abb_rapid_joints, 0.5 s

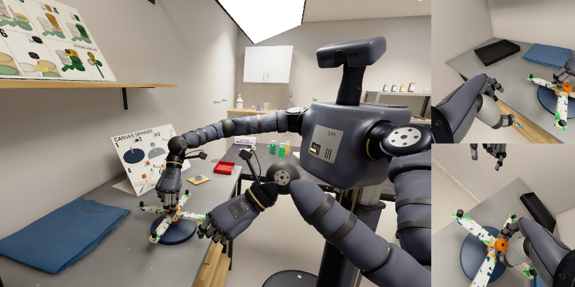R joints 79 27 -83 66 99 -55 -33, 651 -80 93, 0 -1 -100, 41 91 -1, 24, tips 16 28 124, 24 66 125, 6 68 125, -10 42 56, -22 41 51. L joints 41 39 -38 118 34 -82 80, 569 140 156, 17 -47 -86, -94 -35 0, 39, tips 15 -10 124, 15 -83 126, 6 -44 74, -10 -40 66, -22 -39 60. Torso joints 714. Camera 694 555 512, -28 -92 -28, -96 28 2
T_ROB_R: MoveAbsJ [78.6,27.1,-83.3,66.0,99.3,-55.2,-33.5], vmax, fine, tool0;
T_ROB_R: g_MoveTo 24.3;
T_ROB_R: Set_thumb [15.8,27.7,123.9];
T_ROB_R: Set_index [23.6,65.9,125.3];
T_ROB_R: Set_middle [6.3,67.9,125.2];
T_ROB_R: Set_ring [-10.2,42.1,56.4];
T_ROB_R: Set_little [-21.8,41.4,51.0];
T_ROB_L: MoveAbsJ [41.4,38.8,-37.6,117.7,33.7,-81.6,79.5], vmax, fine, tool0;
T_ROB_L: g_MoveTo 38.5;
T_ROB_L: Set_thumb [15.2,-9.8,124.0];
T_ROB_L: Set_index [15.3,-83.1,125.6];
T_ROB_L: Set_middle [6.0,-43.6,74.2];
T_ROB_L: Set_ring [-9.9,-40.1,66.3];
T_ROB_L: Set_little [-21.6,-39.2,59.8];
Set_torso [714.3];

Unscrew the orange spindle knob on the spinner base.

T_ROB_R: MoveAbsJ [78.4,14.5,-76.1,39.2,110.6,-79.0,-78.4], vmax, fine, tool0;
T_ROB_R: g_MoveTo 26.3;
T_ROB_R: Set_thumb [16.3,26.3,123.9];
T_ROB_R: Set_index [23.7,68.1,125.2];
T_ROB_R: Set_middle [6.4,69.8,125.1];
T_ROB_R: Set_ring [-10.5,42.0,56.7];
T_ROB_R: Set_little [-21.3,41.1,51.3];
T_ROB_L: MoveAbsJ [41.4,38.7,-37.6,117.7,33.6,-81.6,79.5], vmax, fine, tool0;
T_ROB_L: Set_index [15.4,-83.4,125.7];
T_ROB_L: Set_middle [6.0,-43.6,73.6];
T_ROB_L: Set_ring [-9.8,-40.2,66.7];
T_ROB_L: Set_little [-21.4,-38.8,59.2];
